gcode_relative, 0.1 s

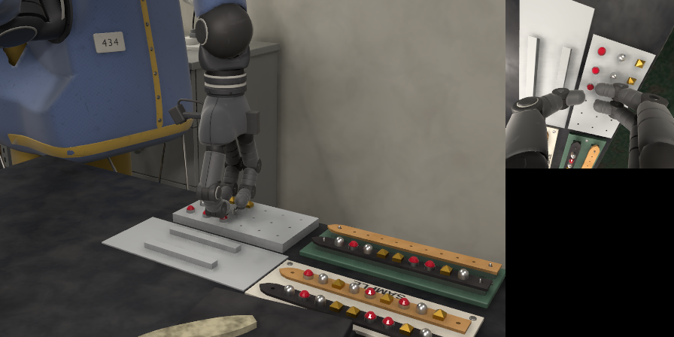R 680 -209 35, 1 0 -100, -40 92 -1, 13, tips 0 -19 159, 15 17 160, -15 17 160. Base. Camera 1312 -801 396, -66 68 -32, 72 70 0

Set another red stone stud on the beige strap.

G91 G1 X-0.2 Y0.3 Z-1.7 A0.0 B0.0 C0.0 S13.0
